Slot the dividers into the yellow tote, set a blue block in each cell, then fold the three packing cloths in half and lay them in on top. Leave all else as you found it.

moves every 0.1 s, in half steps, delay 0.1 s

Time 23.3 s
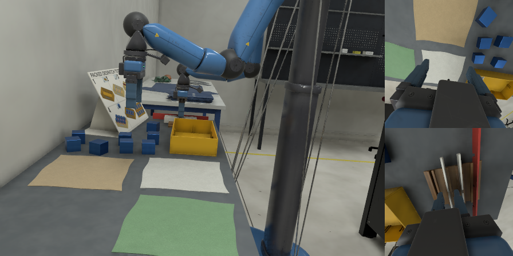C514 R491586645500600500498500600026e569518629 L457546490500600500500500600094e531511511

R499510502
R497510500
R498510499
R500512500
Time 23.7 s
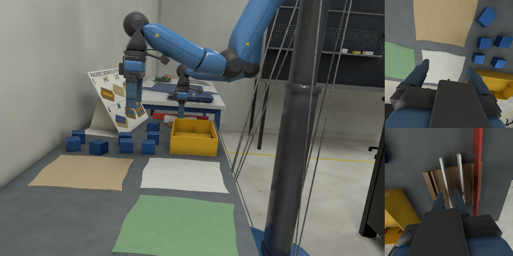C514 R491589645500600499498501600026e568518629 L457546490500600500500500600094e531511511

R500512500503500500500
R500510500
R500510500
R500510500
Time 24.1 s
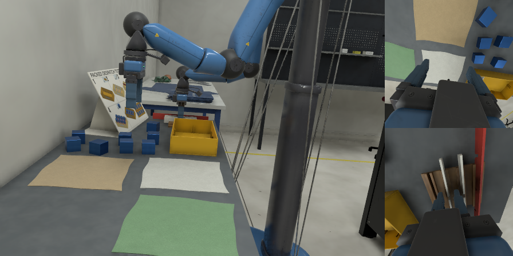C514 R491591645500600501498499600026e568518629 L457546490500600500500500600094e531511511

R500508500
hold
R500502500
hold
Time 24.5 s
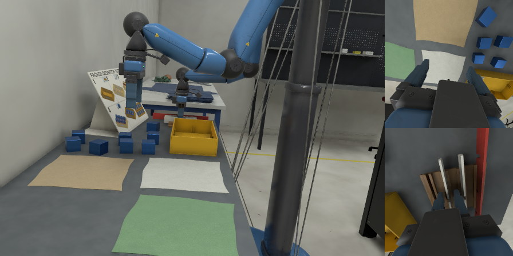C514 R490593645500600501498499600026e567518629 L457546490500600500500500600094e531511511

hold
R500498500500498500474
hold
hold
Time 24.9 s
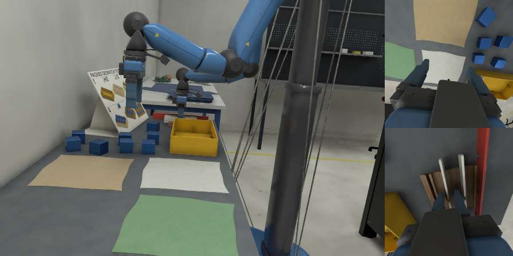C514 R490593645500600501497499600026e567518629 L457546490500600500500500600094e531511511

hold
hold
hold
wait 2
R500492500
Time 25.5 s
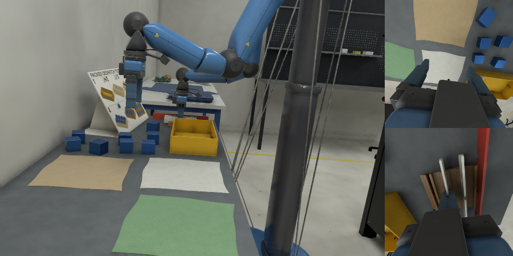C514 R490593645500600501497499600003e567518629 L457546490500600500500500600094e531511511

R501480498
R504460498
R503442495
R508432486
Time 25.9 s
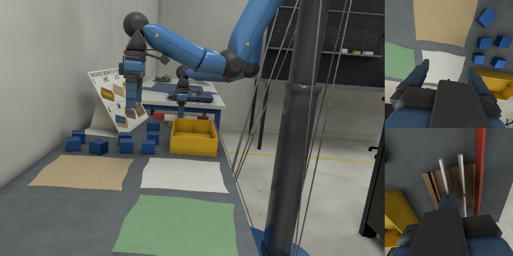C514 R491586645500600501497499600003e569518628 L457547490500600500500500600094e531511511

R513432475
R518448457
R518470439500502500500
R518488427
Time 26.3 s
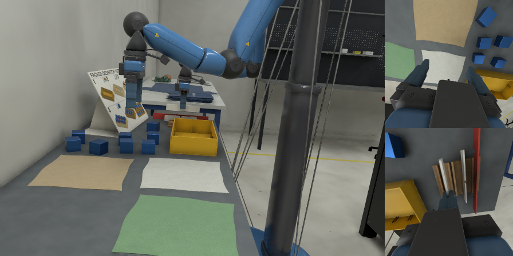C514 R494574637500600501497499600003e574518629 L457547490500600500500500600094e531511511

R518496419
R519500418500500500500
R519500418
R517500417500502500500
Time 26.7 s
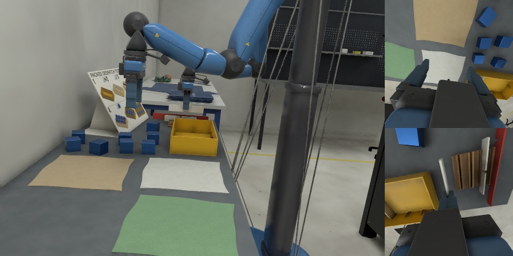C514 R498573620500600502498498600003e577517632 L457546490500600500500500600094e531511511

R517500417500502500500
R517502417
R517502417500500500500
R517500417500502500500
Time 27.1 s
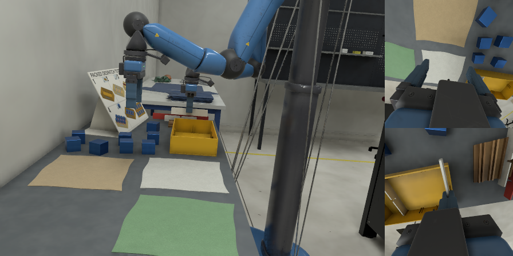C514 R502573600499600504499496600003e574518634 L457546490500600500500500600094e531511511

R517500417500502500500
R516502416
R513504419
R508508427
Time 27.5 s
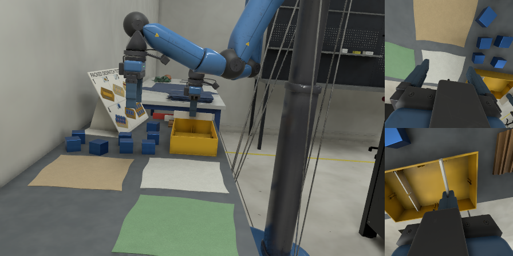C514 R506573582499600504500496600003e567518631 L457546490500600500500500600094e531511511

R503512436500500500500
R501510454
R500506473
R501504488
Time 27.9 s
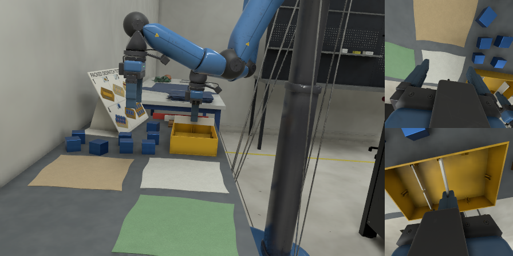C514 R506575572499600505500495600003e562518626 L457547490500600500500500600094e531511511

hold
hold
hold
R500500500498500499500
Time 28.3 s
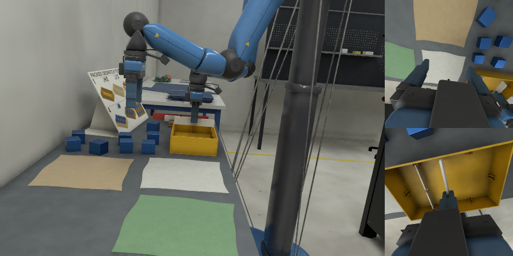C514 R506576571499600504500496600003e562518626 L457546490500600500500500600094e531511511

hold
R500502500496500499500
R500504500493500500500
R502508501
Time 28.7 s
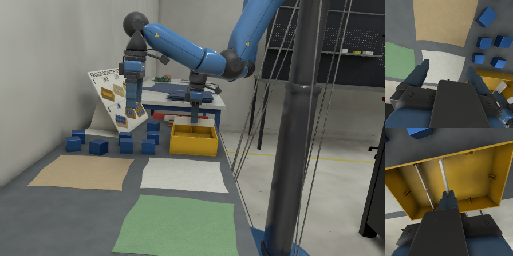C514 R506576571500600502500498600003e563518627 L457547490500600500500500600094e531511511

R502510501
R500510500
R500512500
R500512500
